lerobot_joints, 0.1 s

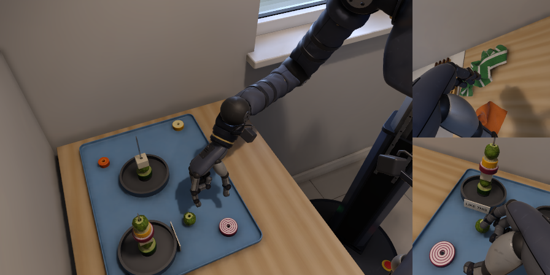R joints -9 23 6 111 26 -58 37, 489 -300 936, 19 41 -89, 90 -43 0, 40, tips 15 9 125, 15 84 126, 6 43 74, -10 40 66, -21 39 60. L joints 59 24 -54 105 32 -99 56, 574 80 1145, 0 0 -100, -100 0 0, 96, tips 15 12 123, 21 -106 124, 4 -106 125, -13 -107 122, -28 -104 102. Torso joints 855. Base. Camera 836 -7 1642, -51 -45 -73, -67 74 0
{"right_j1.pos": -8.5, "right_j2.pos": 22.9, "right_j3.pos": 5.8, "right_j4.pos": 110.7, "right_j5.pos": 26.4, "right_j6.pos": -58.2, "right_j7.pos": 37.3, "right_grip.pos": 42, "right_thumb_x.pos": 15.1, "right_thumb_y.pos": 8.7, "right_thumb_z.pos": 124.7, "right_index_x.pos": 15.2, "right_index_y.pos": 84.2, "right_index_z.pos": 125.9, "right_middle_x.pos": 5.8, "right_middle_y.pos": 43.1, "right_middle_z.pos": 73.7, "right_ring_x.pos": -9.6, "right_ring_y.pos": 39.8, "right_ring_z.pos": 65.8, "right_little_x.pos": -21.1, "right_little_y.pos": 39.3, "right_little_z.pos": 59.6, "left_j1.pos": 59.3, "left_j2.pos": 24.0, "left_j3.pos": -53.8, "left_j4.pos": 105.3, "left_j5.pos": 32.3, "left_j6.pos": -98.5, "left_j7.pos": 55.8, "left_grip.pos": 100, "left_thumb_x.pos": 15.1, "left_thumb_y.pos": 12.0, "left_thumb_z.pos": 123.1, "left_index_x.pos": 21.1, "left_index_y.pos": -105.7, "left_index_z.pos": 124.2, "left_middle_x.pos": 4.0, "left_middle_y.pos": -106.2, "left_middle_z.pos": 125.3, "left_ring_x.pos": -12.5, "left_ring_y.pos": -106.9, "left_ring_z.pos": 121.6, "left_little_x.pos": -28.1, "left_little_y.pos": -104.4, "left_little_z.pos": 102.2, "t1.pos": 854.9, "forward.pos": 0.0, "left.pos": 0.0, "turn_left.pos": 0.0}

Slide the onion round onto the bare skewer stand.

{"right_j1.pos": -8.3, "right_j2.pos": 18.2, "right_j3.pos": 2.4, "right_j4.pos": 110.2, "right_j5.pos": 20.7, "right_j6.pos": -56.2, "right_j7.pos": 38.7, "right_grip.pos": 42, "right_thumb_x.pos": 15.0, "right_thumb_y.pos": 8.8, "right_thumb_z.pos": 124.7, "right_index_x.pos": 15.3, "right_index_y.pos": 84.4, "right_index_z.pos": 125.9, "right_middle_x.pos": 5.8, "right_middle_y.pos": 43.3, "right_middle_z.pos": 72.9, "right_ring_x.pos": -9.6, "right_ring_y.pos": 39.9, "right_ring_z.pos": 65.9, "right_little_x.pos": -20.9, "right_little_y.pos": 39.2, "right_little_z.pos": 59.7, "left_j1.pos": 59.3, "left_j2.pos": 24.0, "left_j3.pos": -53.8, "left_j4.pos": 105.4, "left_j5.pos": 32.3, "left_j6.pos": -98.5, "left_j7.pos": 55.8, "left_grip.pos": 100, "left_thumb_x.pos": 15.1, "left_thumb_y.pos": 12.0, "left_thumb_z.pos": 123.1, "left_index_x.pos": 21.1, "left_index_y.pos": -105.7, "left_index_z.pos": 124.2, "left_middle_x.pos": 4.0, "left_middle_y.pos": -106.2, "left_middle_z.pos": 125.3, "left_ring_x.pos": -12.5, "left_ring_y.pos": -106.9, "left_ring_z.pos": 121.5, "left_little_x.pos": -28.1, "left_little_y.pos": -104.4, "left_little_z.pos": 102.2, "t1.pos": 854.9, "forward.pos": 0.1, "left.pos": 0.0, "turn_left.pos": 0.0}
